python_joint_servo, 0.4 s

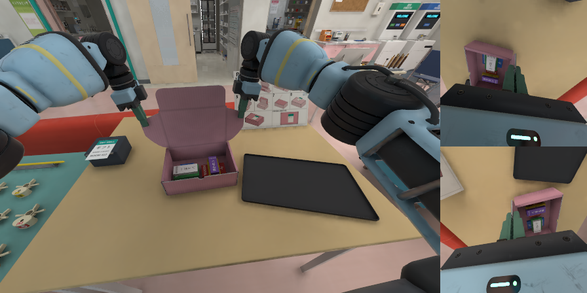R joints 132 12 -91 34 103 -97 -65, 687 -169 983, -2 14 -99, -100 1 2, 2. L joints 132 13 -89 37 102 -97 -62, 685 168 984, -2 -14 -99, 100 3 -2, 2. Torso joints 343. Base. Head -9 41. Camera 218 -14 1251, 74 -12 -66, -16 -99 0
right.servo_j([2.307, 0.202, -1.582, 0.597, 1.794, -1.699, -1.138])
right.gripper.move(0.002)
left.servo_j([2.301, 0.222, -1.557, 0.643, 1.773, -1.700, -1.087])
left.gripper.move(0.002)
torso.move(0.343)
base.move(0.000, 0.000, 0.000)
head.move(-0.165, 0.721)

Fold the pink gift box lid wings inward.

right.servo_j([2.350, 0.404, -1.639, 1.046, 1.803, -1.540, -0.638])
right.gripper.move(0.000)
left.servo_j([2.330, 0.410, -1.596, 1.068, 1.766, -1.563, -0.591])
left.gripper.move(0.004)
